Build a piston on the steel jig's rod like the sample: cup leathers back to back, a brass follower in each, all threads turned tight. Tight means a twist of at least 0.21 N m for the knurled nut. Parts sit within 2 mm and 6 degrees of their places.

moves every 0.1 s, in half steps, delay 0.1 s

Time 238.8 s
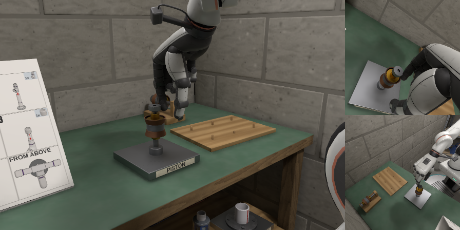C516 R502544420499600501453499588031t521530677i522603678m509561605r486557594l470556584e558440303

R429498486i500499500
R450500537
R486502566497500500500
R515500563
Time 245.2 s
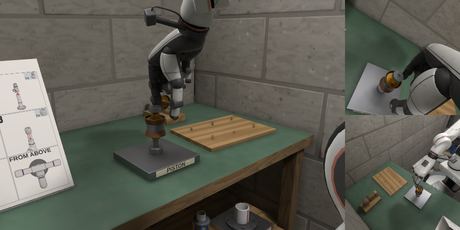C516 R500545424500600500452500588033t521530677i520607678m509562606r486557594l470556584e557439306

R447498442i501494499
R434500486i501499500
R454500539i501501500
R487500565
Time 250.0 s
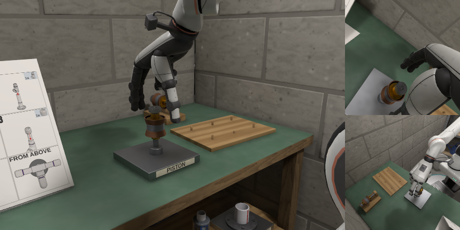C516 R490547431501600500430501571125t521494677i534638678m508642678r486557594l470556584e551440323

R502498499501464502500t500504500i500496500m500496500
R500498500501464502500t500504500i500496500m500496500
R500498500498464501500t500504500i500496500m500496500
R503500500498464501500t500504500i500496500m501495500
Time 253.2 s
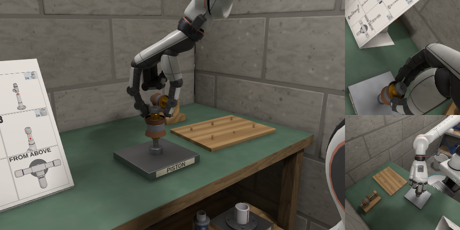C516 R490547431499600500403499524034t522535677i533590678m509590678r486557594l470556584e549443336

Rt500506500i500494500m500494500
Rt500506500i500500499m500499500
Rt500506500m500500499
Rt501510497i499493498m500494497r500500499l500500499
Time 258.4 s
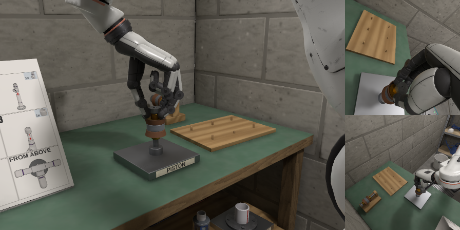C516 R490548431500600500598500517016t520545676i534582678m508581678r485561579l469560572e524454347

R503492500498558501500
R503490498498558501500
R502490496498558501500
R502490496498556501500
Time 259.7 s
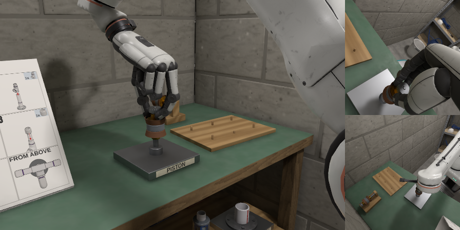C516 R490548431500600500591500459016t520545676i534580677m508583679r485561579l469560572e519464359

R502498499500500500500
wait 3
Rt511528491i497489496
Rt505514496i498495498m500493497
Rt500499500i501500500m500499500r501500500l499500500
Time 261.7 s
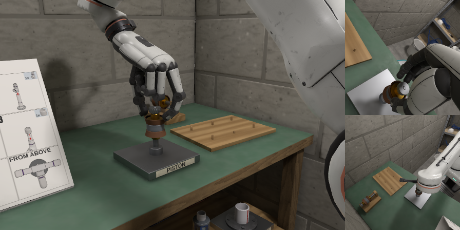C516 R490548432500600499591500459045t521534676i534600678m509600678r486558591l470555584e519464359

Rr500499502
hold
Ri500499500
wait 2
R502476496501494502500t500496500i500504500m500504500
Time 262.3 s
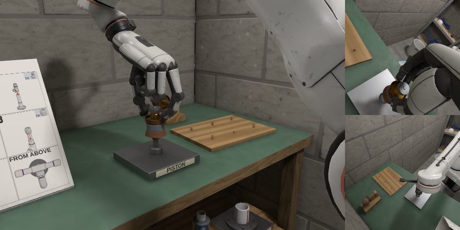C516 R490548432500600499591500459042t521535676i534598678m509598678r486557593l469555584e519464359

R503454493501484502500t500490500i500510500m500510500
R503444493500474500500t500487500i500513500m500513500
R502444496500470500500
R502444496502468499500i500505500
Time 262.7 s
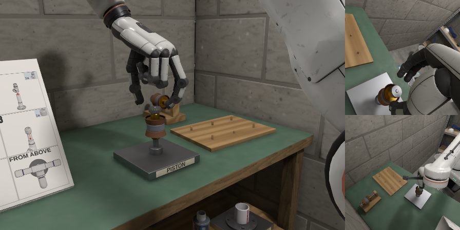C516 R490537431499600500597501475067t521523676i534610678m509611678r486557593l469555584e521459354

R504446495502468499500
R506448488500470500500
R512450482500470500500
R516458471502470499500
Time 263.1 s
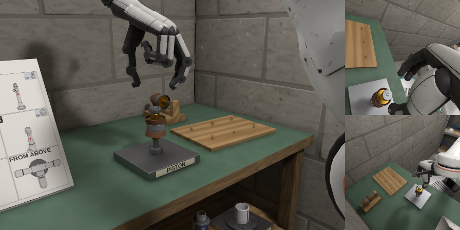C516 R491526429499600500600501498070t521521676i534612678m509612678r486557593l469555584e526453345

R519468467502472499500
R514482478500484500500
R506494491
hold
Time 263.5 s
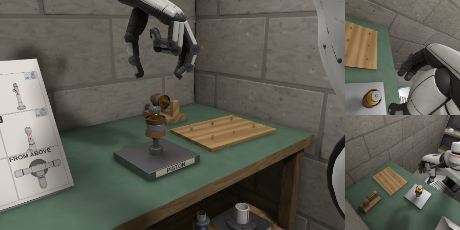C516 R494522424499600500599501512070t521521676i534612678m509612678r486557593l469555584e531448338

hold
hold
hold
hold
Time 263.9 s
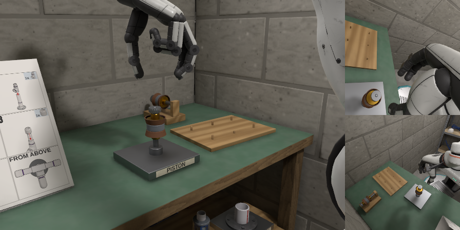C516 R494522424499600500599501511070t521521676i534612678m509612678r486557593l469555584e530448338

hold
hold
hold
hold
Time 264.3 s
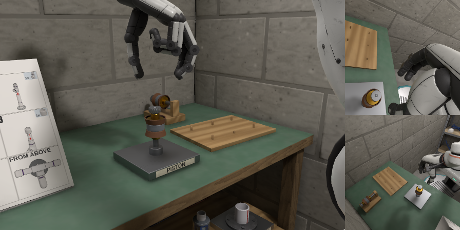C516 R494522424499600500599501511070t521521676i534612678m509612678r486557593l469555584e530448338

hold
hold
hold
hold
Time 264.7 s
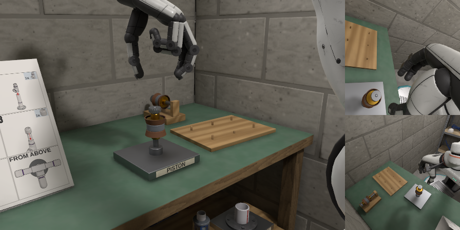C516 R494522424499600500599501511070t521521676i534612678m509612678r486557593l469555584e530448338

done
